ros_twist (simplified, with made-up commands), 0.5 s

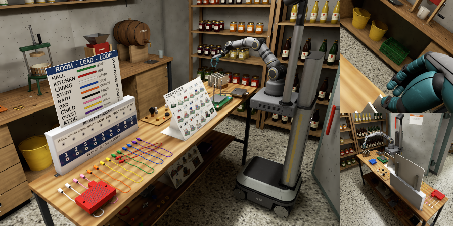R 629 -119 201, 0 29 -96, 98 17 5, 11, tips 13 27 104, 18 51 105, 3 51 105. Base. Camera -386 1871 823, 55 -71 -44, -80 -59 -4

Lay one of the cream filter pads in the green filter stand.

twist: {linear: {x: 0.053, y: -0.073, z: -0.094}, angular: {x: 0.09, y: 0.09, z: -0.53}}
gripper: {position: 0.011}
thumb: {thumb_x: 0.000, thumb_y: 0.000, thumb_z: 0.000}
index: {index_x: 0.000, index_y: 0.000, index_z: 0.000}
middle: {middle_x: 0.000, middle_y: 0.000, middle_z: 0.000}
cmd_vel: {linear: {x: 0.000, y: 0.000}, angular: {z: 0.000}}
